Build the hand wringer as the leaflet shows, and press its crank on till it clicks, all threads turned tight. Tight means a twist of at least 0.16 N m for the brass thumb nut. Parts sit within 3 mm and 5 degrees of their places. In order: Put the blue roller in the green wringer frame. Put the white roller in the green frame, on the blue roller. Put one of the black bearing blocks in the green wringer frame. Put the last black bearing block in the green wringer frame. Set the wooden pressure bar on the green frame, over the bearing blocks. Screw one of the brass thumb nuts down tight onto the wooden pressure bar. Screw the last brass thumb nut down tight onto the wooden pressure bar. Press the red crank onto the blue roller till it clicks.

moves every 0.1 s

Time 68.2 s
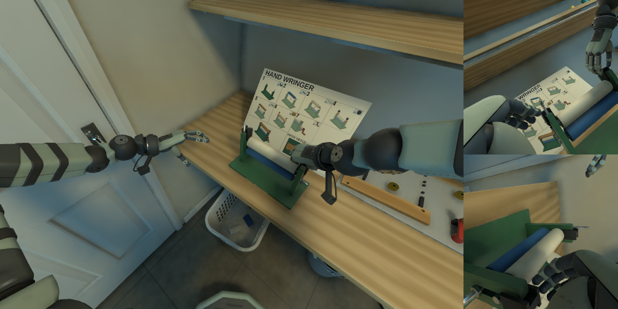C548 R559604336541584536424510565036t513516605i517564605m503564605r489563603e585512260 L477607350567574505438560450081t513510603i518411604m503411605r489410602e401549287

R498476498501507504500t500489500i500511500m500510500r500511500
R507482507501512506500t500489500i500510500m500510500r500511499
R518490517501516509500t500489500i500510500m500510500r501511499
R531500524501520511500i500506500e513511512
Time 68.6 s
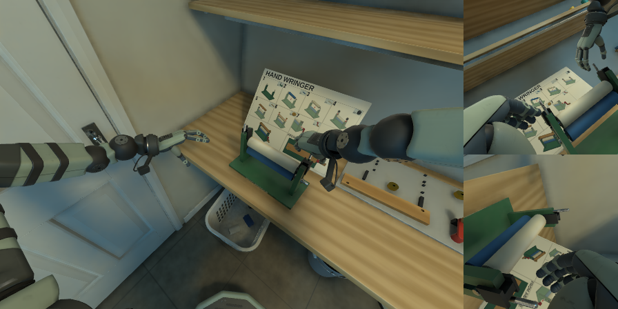C548 R564598341539587529437501578061t512503604i518577605m503576605r489576602e585510257 L478607350567574505438560450081t513510603i518411604m503411605r489410602e402549287

R542507526501523512500e518516516
R551514522501525512500e521519515
R554519516501525513500
R556523508501524513500
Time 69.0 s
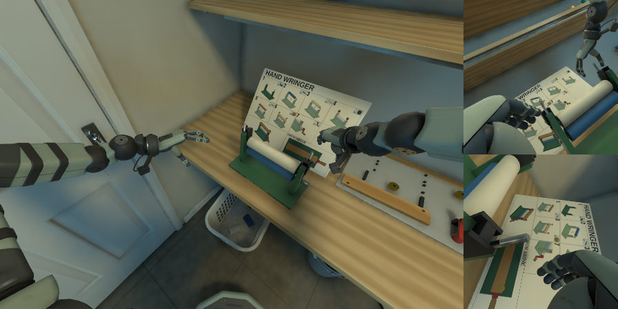C548 R584605349530594518469492595065t512500604i518579605m503578605r490579602e593517262 L477606350567574505438560450081t513510603i518411604m503411605r489410602e401549287

R557524501502524512500
R556526493502524512500
R555527488501524512500
R553527483500524512500
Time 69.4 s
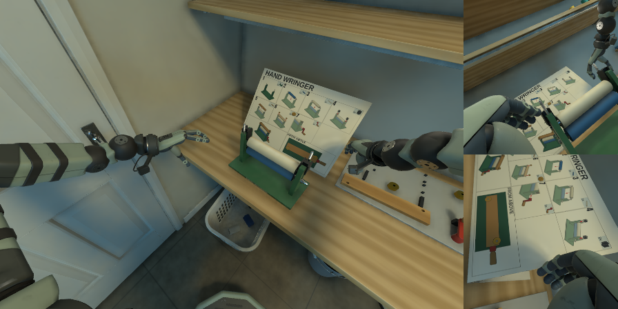C548 R607616346518598510506489599065t512500604i518579605m503578605r490579602e605526262 L477606350567574505438560450081t513510603i518411604m503411605r489410602e401549287

R551526480500525513500
R549525478501525513500e526523487
R547525477501524512500e524523487
R541522480500521511500e519521490
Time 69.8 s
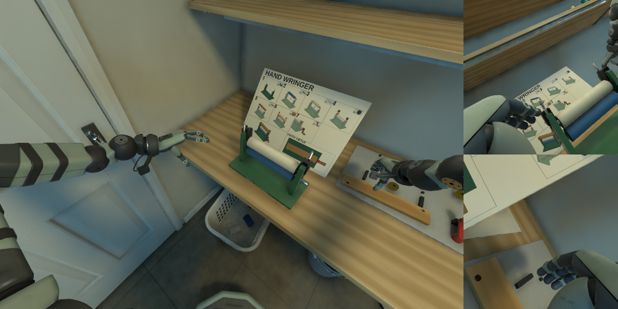C548 R626627337503600507541492591065t512500604i518579605m503578605r490579602e615535256 L477606350567574505438560450081t513510603i518411604m503411605r489410602e401549287

R535518484500519510500
R528514489500516508500
R520510494500512506500
R510505497500506503500
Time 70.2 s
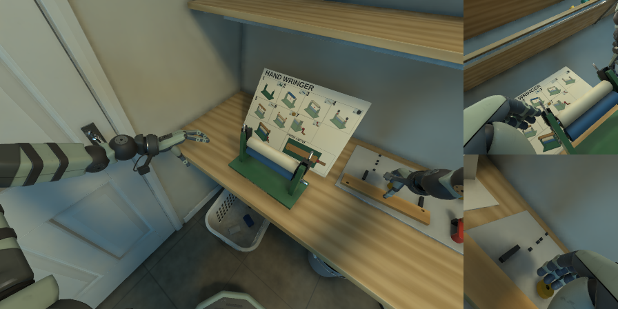C548 R637633333493599508560498580065t512500604i518579605m503578605r490579602e620541254 L477606350567574505438560450081t513510603i518411604m503411605r489410602e401549287

hold
hold
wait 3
R499498500
hold
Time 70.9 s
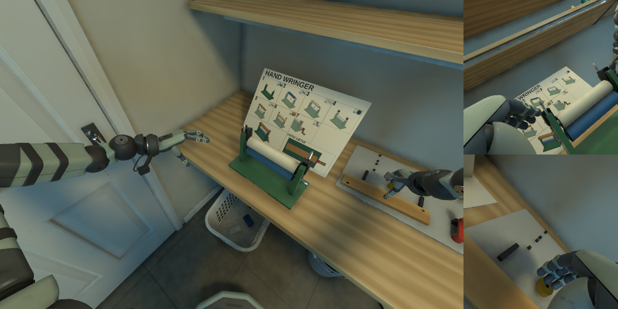C548 R637633333493599508560498580065t512500604i518579605m503578605r490579602e620541254 L477606350567574505438560450081t513510603i518411604m503411605r489410602e401549287

hold
hold
R499509499
R499519500
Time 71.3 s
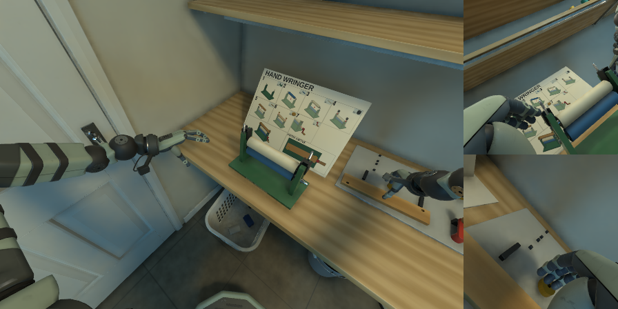C548 R637636333493599508560498580065t512500604i518579605m503578605r490579602e620542255 L477606350567574505438560450081t513510603i518411604m503411605r489410602e401549287

R499524500
R499523500
R499519500
R499513499
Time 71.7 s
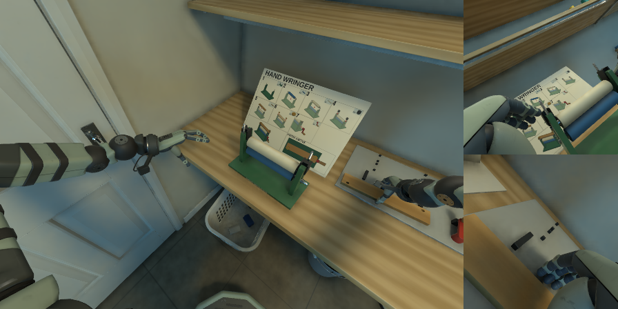C548 R637645334493599507560498580065t512500604i518579605m503578605r490579602e621547259 L477606350567574505438560450081t513510603i518411604m503411605r489410602e401549287

R499506499
hold
hold
hold
Rt501503500i500498500m501498500r500497500
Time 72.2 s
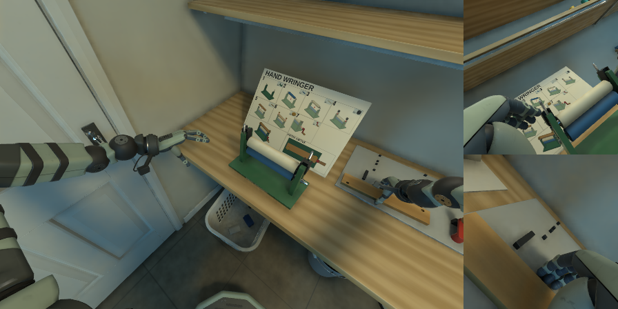C548 R637645334493599508560498580066t512500604i518579605m503578605r490579602e621548260 L477606350567574505438560450081t513510603i518411604m503411605r489410602e401549287

Rt501506500i500495500m501494500r500494500
hold
Rt501507501i500495500r500494500
Rt501507501i500495500m500495501r500495500
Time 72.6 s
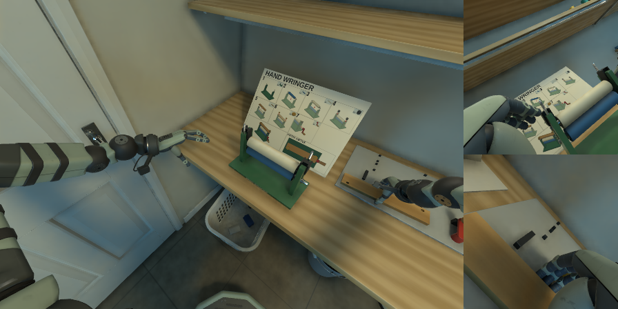C548 R637645334493599508560498580060t512501604i517573605m504574605r490572602e621548260 L477606350567574505438560450081t513510603i518411604m503411605r489410602e401549287

Ri500495500m500495501r500495500
Ri500495500m500495500r500495500
Ri500495500r499500500
Ri500495500m500495500
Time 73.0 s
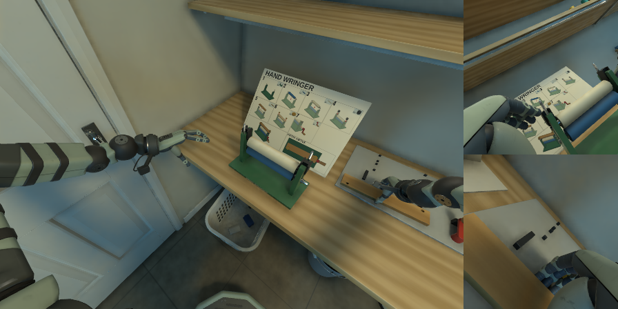C548 R637645334493599508560498580053t512503605i517568605m504570605r490569602e621548260 L477606350567574505438560450081t513510603i518411604m503411605r489410602e401549287

Ri501500500m500495500r500502500
Rt501500500i500501500m500495500
hold
Rm500495500
Rm500495500
hold
Rm500495500
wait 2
Rm500495500
hold
Rm500494500
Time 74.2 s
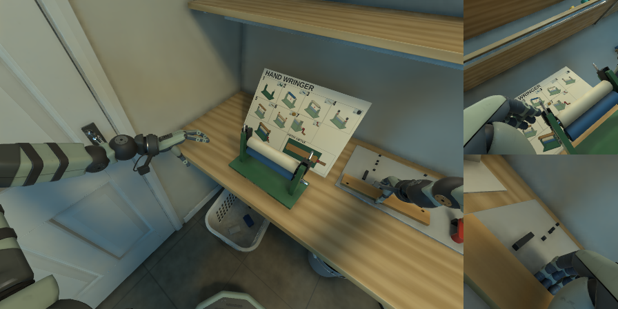C548 R637645334494599508560497580054t512501604i518568605m504567606r490570602e621548260 L477606350567574505438560450081t513510603i518411604m503411605r489410602e401549287

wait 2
Rt500508501i500496500m500497499r500499500
Rt501521499i500489499m500494498r500497500
Rt502533496i500483497m500490497r500496500
Rt502535494i500483496m500489497r500495500
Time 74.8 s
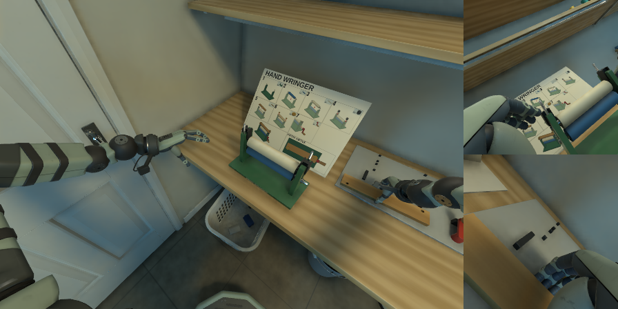C548 R637645334493599508560498580049t512504605i518566605m504566605r490568602e621548260 L477606350567574505438560450081t513510603i518411604m503411605r489410602e401549287

Rt502535493i499482496m500488497r500496500
R500501499m500487497r500496500
R500491498t503535493r500496500
R499479499
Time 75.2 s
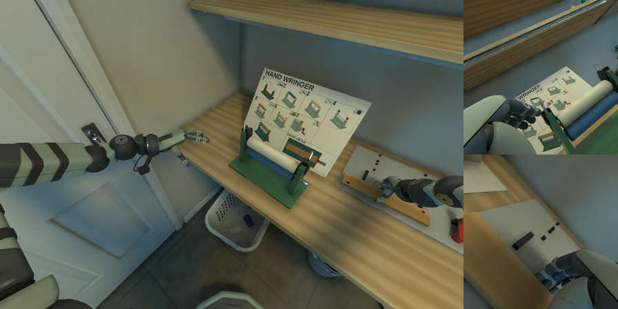C548 R636643334493599507560498580048t513505605i517565605m503565605r490566602e620547259 L477606350567574505438560450081t513510603i518411604m503411605r489410602e401549287

R492464500
R482455502501501500500
R470451505
R461451508500502500500t500534493i500481496r500496499e481470501
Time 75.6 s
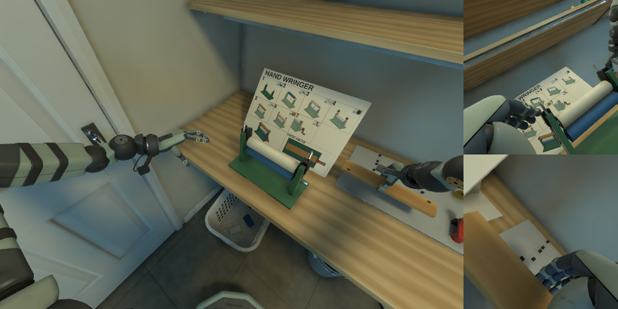C548 R628625336493599509561497579048t514505605i517565605m503565605r489566602e617537255 L477606350567574505438560450081t513510603i518411604m503411605r489410602e401549287

R454453510
R451455511500501500500
R449458512500501500500
R448461513500502500500
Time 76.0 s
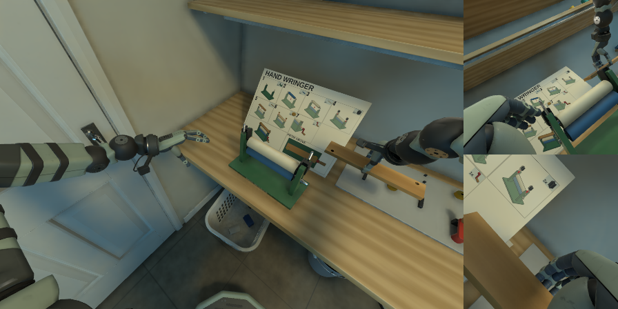C548 R608607341493599509563497578048t514505605i517565605m503565605r489565602e606525258 L477607350567574505438560450081t513510603i518411604m503411605r489410602e401549287

R446464514
R445466515500501500500t499535493i500482496m500488497
R444469516500501500500
R442473516500502500500
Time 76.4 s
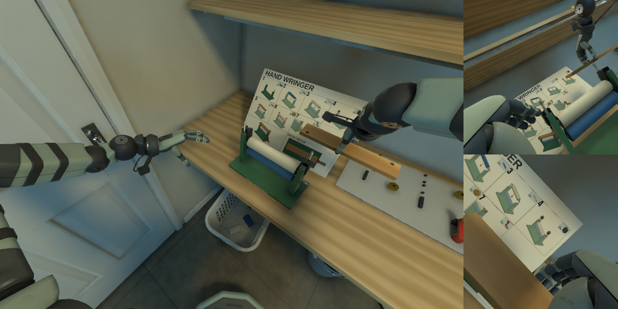C548 R585594348494599509564497576048t512505605i517565605m503565605r489566602e589516264 L477607350567574505438560450081t513510603i518411604m503411605r489410602e401549287

R441477517
R440481518500501500500
R440487518500501500500
R440493518500502500500
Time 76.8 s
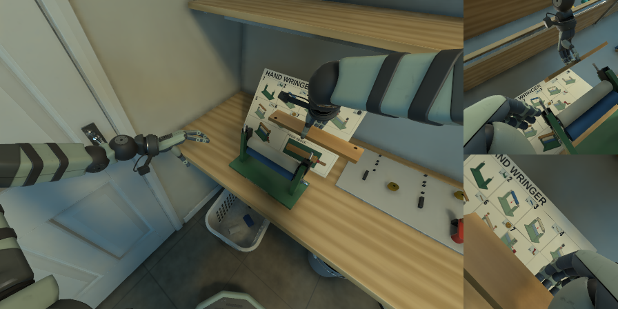C548 R559587356494599509566497575048t512505605i517565605m503565605r489566602e569514271 L478607350567574505438560450081t513510603i518411604m503411605r489410602e401549287

R445501515
R452507511500501500500
R464510506
R475511502500501501500
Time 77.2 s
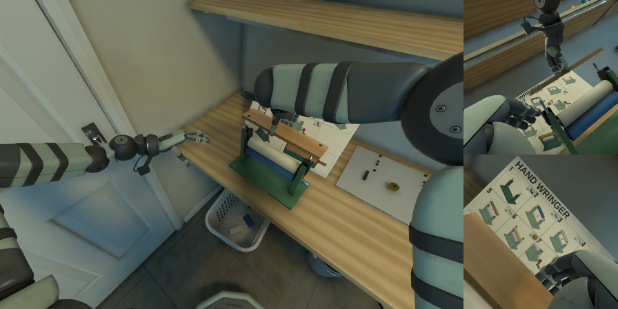C548 R541590361495599509568497574048t512505605i517565605m503565605r489566602e553518278 L478607350567574505438560450081t513510603i518411604m503411605r489410602e402549287

R488507499
R497502498
hold
hold
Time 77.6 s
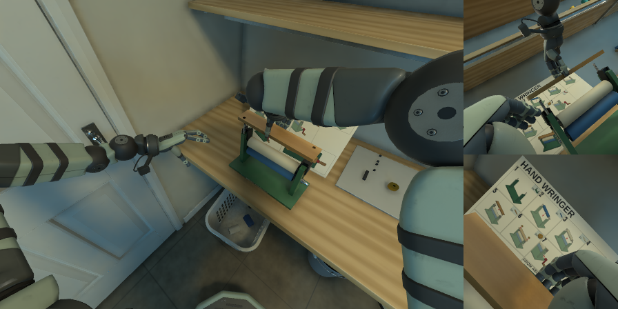C548 R538592361494599509568498573048t512505605i517565605m503565605r489566602e550520279 L478607350567574505438560450081t513510603i518411604m503411605r489410602e402549287

R501499499
Rt499534493m501488497
R502501499499499499500
R504504500
R504505500499499499500
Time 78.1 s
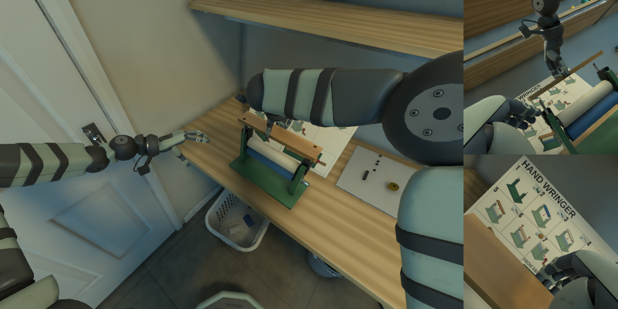C548 R539593361495600508567498574048t511505604i517565605m504565605r489566602e550520280 L478607350567574505438560450081t513510603i518411604m503411605r489410602e402549287

R503505500
R501504499
R500505498
R501505498
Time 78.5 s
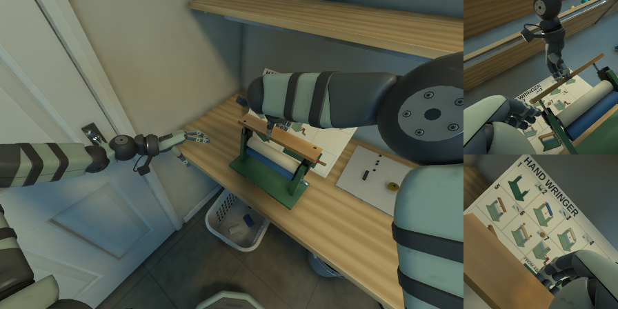C548 R539595361495600507567498574048t511505604i517565605m504565605r489566602e550521281 L478607350567574505438560450081t513510603i518411604m503411605r489410602e402549287

R501506498
R501507498t502535493
hold
hold
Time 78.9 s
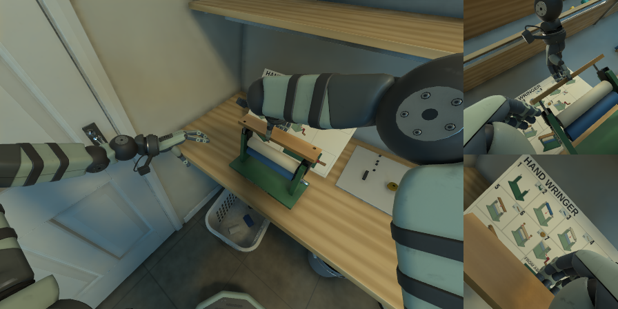C548 R539596362495600508567497574048t511505604i517565605m504565605r489566602e550522282 L478607350567574505438560450081t513510603i518411604m503411605r489410602e402549287

R500501499500501500500
R500496498500503500500
R500495498
Rt503535493
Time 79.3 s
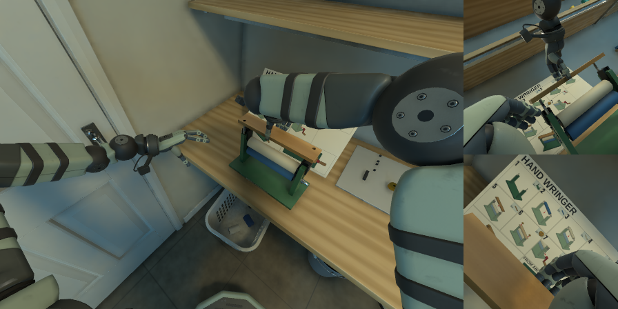C548 R539594361496600508569497572048t511505604i517565605m504565605r489566602e549521280 L478607350567574505438560450081t513510603i518411604m503411605r489410602e402549287

R501498498501501500500
R501501498
R501504499
R501505499
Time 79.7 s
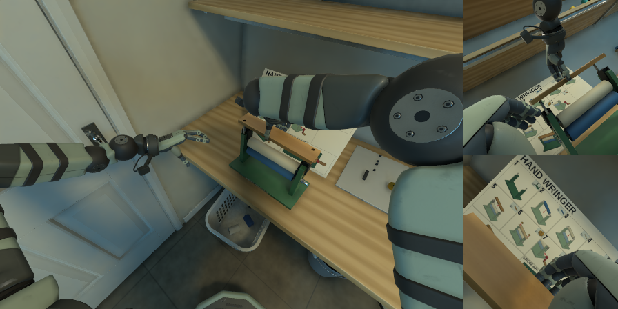C548 R539595362496600509570497572048t511504604i517565605m504565605r489566602e549522281 L478607350567574505438560450081t513510603i518411604m503411605r489410602e402549287

R502505499
R502507498e502506506
R501507499
R501507499
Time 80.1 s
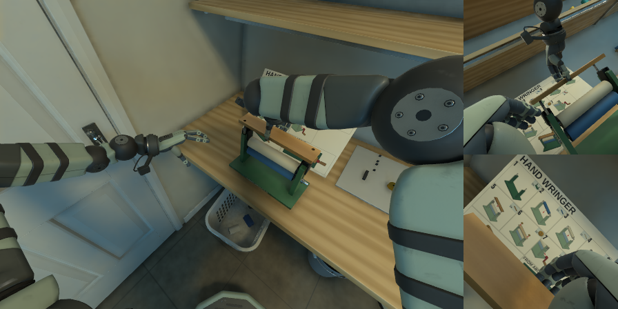C548 R539595362496599509570496572048t512504604i517565605m504565605r489566602e550522282 L478606350567574505438560450081t513510603i518411604m503411605r489410602e402549288

hold
hold
R501501499499499500500
R502496499499498500500
R502495499
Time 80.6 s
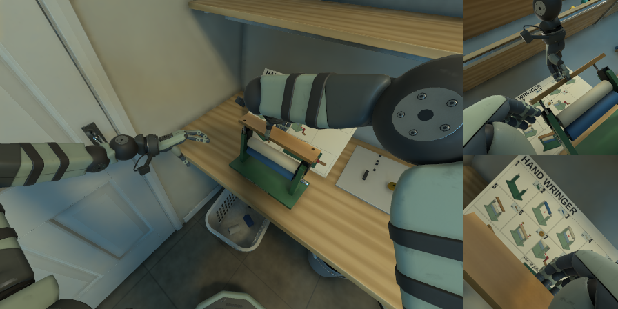C548 R539595362496600508569497573048t512504604i517565605m504565605r489566602e550522282 L478607350567574505438560450081t513510603i518411604m503411605r489410602e402549287

hold
R500498497
R500501497
R501503498
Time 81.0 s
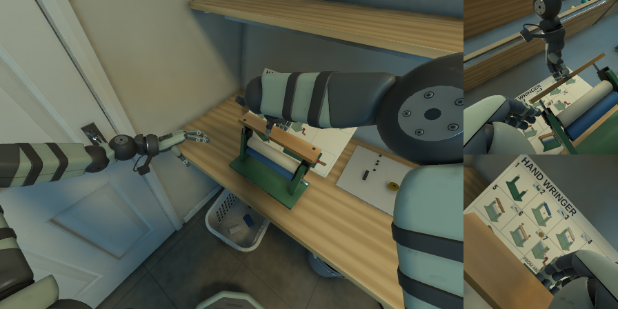C548 R539595361496600508568497573048t512504604i517565605m504565605r489566602e550521281 L478606350567574505438560450081t513510603i518411604m503411605r489410602e402549287

R502504499
R502505499
R501507499
R501507499
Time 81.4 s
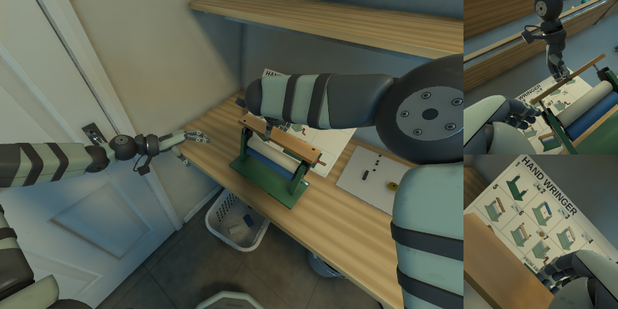C548 R539595362496599509568496573048t512504604i517565605m504565605r489566602e551522282 L478606350567574505438560450081t513510603i518411604m503411605r489410602e402549287

hold
hold
R501501499
R501495499
R501495499t503535493r501496500
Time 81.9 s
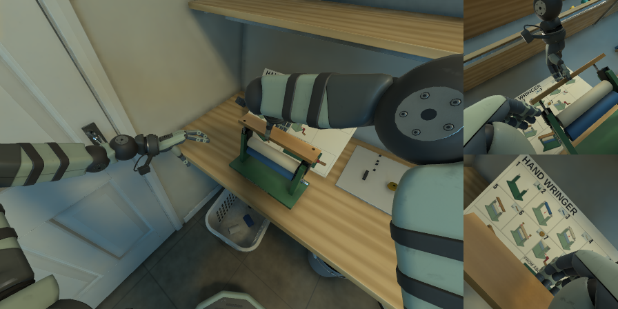C548 R539595362495600508568497573048t512504604i517565605m504565605r489566602e550522281 L478607350567574505438560450081t513510603i518411604m503411605r489410602e402549287

hold
R501499497
R501501498
R501503499
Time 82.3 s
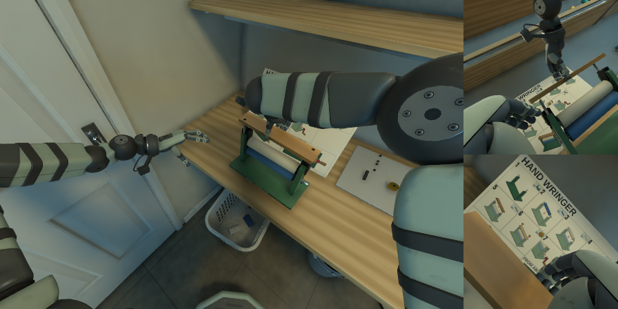C548 R539595361496600508568497573048t513504604i517565605m504565605r490565602e550521281 L478606350567574505438560450081t513510603i518411604m503411605r489410602e402549287

R501504499
R502505499
R501507498
R501507498
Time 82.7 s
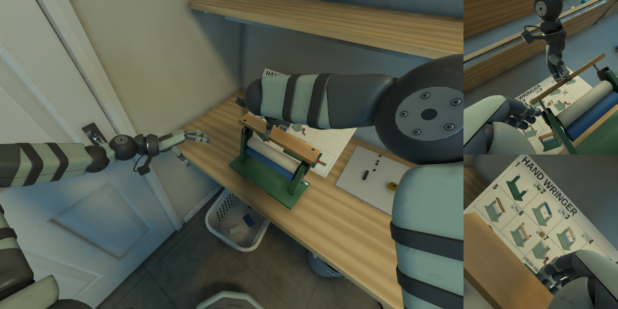C548 R539595362496599509568496573048t513504604i517565605m504565605r490565602e550522282 L478606350567574505438560450081t513510603i518411604m503411605r489410602e402549287

hold
hold
R501501498500499500500
R501495498500498500500t500535493m500489498r500496499
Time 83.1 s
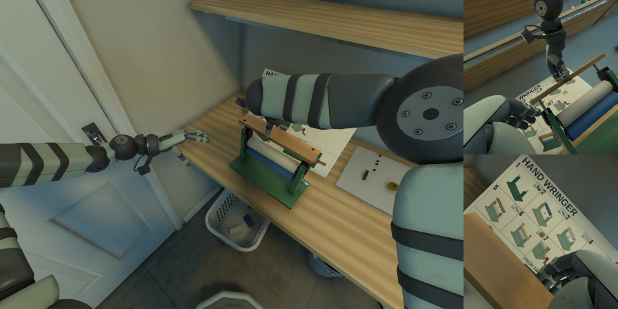C548 R539595362496599509568496574048t514504604i517565605m504565605r490565602e551522282 L478607350567574505438560450081t513510603i518411604m503411605r489410602e402549287

R501495498500498500500
hold
R501499497
R501501498
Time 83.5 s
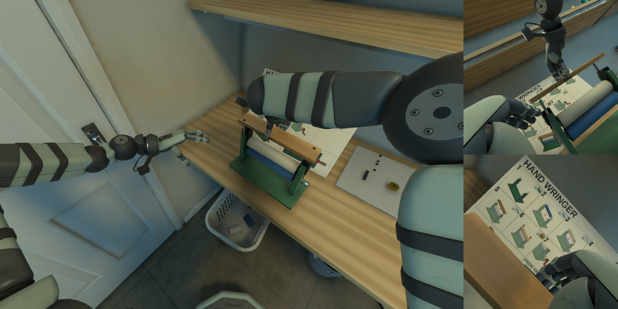C548 R539594361495599509567496575048t513505604i517565605m504565606r490566602e551521280 L478606350567574505438560450081t513510603i518411604m503411605r489410602e402549287

R501503499
R502504499
R502505499
R501507498
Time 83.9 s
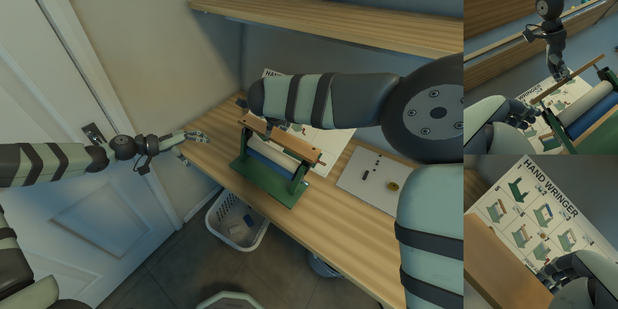C548 R539595362495599510567496574048t513505604i517565605m504565606r490566602e551521281 L478606350567574505438560450081t513510603i518411604m503411605r489410602e402549287

R501507498
hold
hold
R501501498
R501495498500501500500
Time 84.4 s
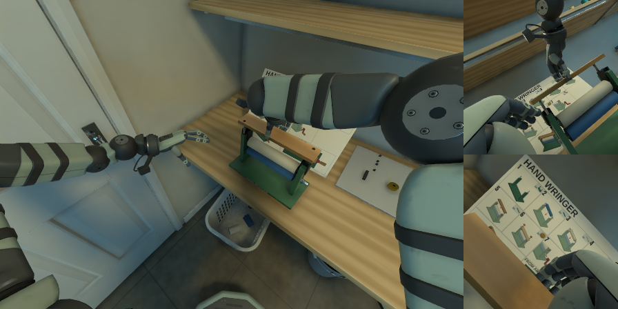C548 R539595362495599509567496574048t513505604i517565605m504565606r490566602e551521281 L478607350567574505438560450081t513510603i518411604m503411605r489410602e402549287

R501495499
hold
R501499497
R501501497
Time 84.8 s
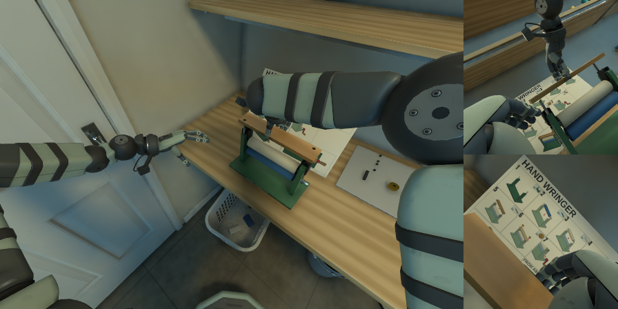C548 R539594361496599510567496574048t513505604i517565605m504565606r490566602e551521280 L478606350567574505438560450081t513510603i518411604m503411605r489410602e402549287

R501503498
R501504499
R501505499
R501507499
